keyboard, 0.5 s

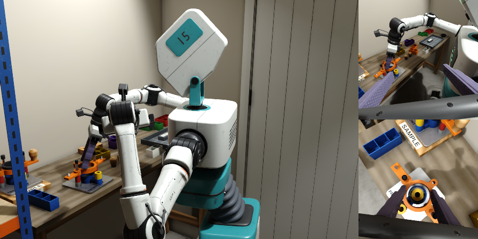R -380 582 1367, -36 93 -10, -27 0 96, 65. L -160 367 1124, -6 46 89, 97 -16 16, 128. Base. Camera 1515, 0 28 96, 100 0 0

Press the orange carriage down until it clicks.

R> f22
